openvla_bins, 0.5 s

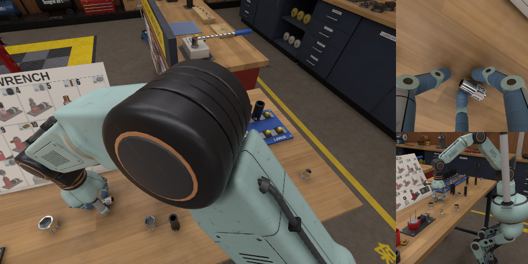R -293 210 560, 0 65 76, 94 -25 22, 35, tips 0 -27 147, 21 12 147, -22 12 147. Base. Camera 565, 0 -66 -75

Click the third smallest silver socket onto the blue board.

128 128 128 128 128 128 47 128 128 128 124 126 127 132 126 127 128 128 128
